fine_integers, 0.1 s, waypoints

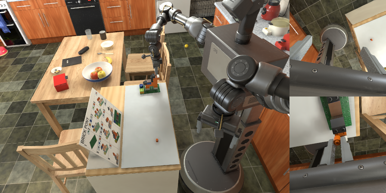R 329 -455 180, 0 0 -100, -19 -98 0, 14. L 351 339 462, 0 0 -100, 64 -77 0, 110. Base. Camera 656 679 1078, -14 -71 -69, -96 27 -8
32851,-45528,18050,31262,-3020,8,1442,35081,33919,46226,29550,10639,-56,11000,0,0,0

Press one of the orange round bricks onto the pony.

32808,-45571,18087,31291,-3028,47,11,35140,33979,46234,29572,10583,-73,11000,-2,0,2
